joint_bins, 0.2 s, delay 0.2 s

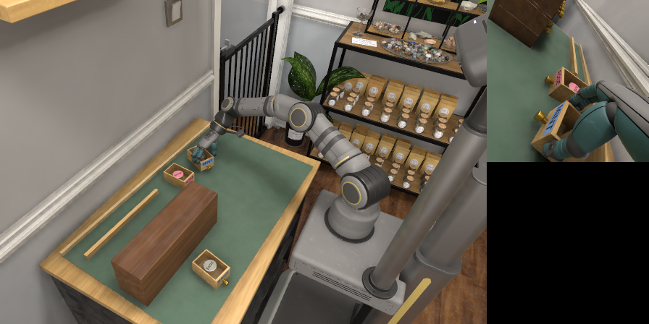R joints 31 67 22 53 27 64 -99, 604 -67 53, 2 12 -99, 42 90 12, 53, tips 13 6 105, 18 71 105, 3 72 105. Torso joints 482. Base. Camera 98 761 939, 29 -68 -68, -89 -45 7

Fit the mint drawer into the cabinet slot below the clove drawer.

130 114 129 153 139 98 139 119 128 128 128 128 128 128 128 128 128 128 128 128 128
